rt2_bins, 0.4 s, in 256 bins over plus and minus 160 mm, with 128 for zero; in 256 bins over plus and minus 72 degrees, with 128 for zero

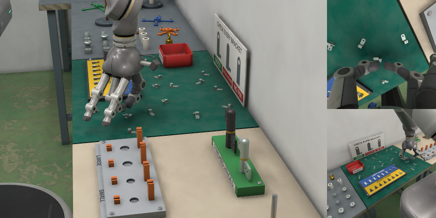R 508 -238 811, -3 -4 -100, -59 -80 6, 9, tips 0 -17 158, 30 125 157, 0 15 160, -30 125 157. Camera 521 -1571 1446, 6 90 -43, 100 -8 -2

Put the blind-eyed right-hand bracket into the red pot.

0 128 128 120 129 128 128 240 128 128 128 128 128 128 128 128 128 128 128 128
